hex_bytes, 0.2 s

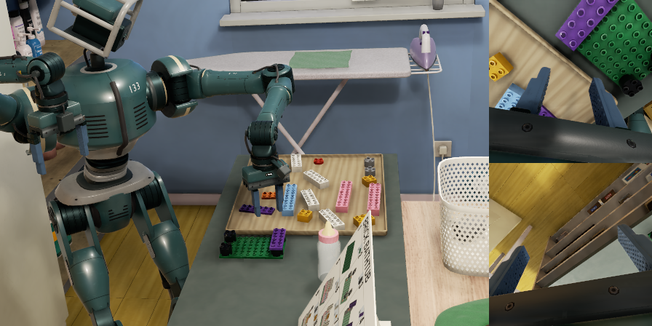R -451 619 1513, 0 100 -1, 62 0 78, 110. L -1 865 1688, 1 100 0, -95 1 -33, 49. Base. Camera 945, -3 40 92, 100 7 0

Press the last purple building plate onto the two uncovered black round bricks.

80080080080080080000062B7B78057EF80B50C8CF800800800
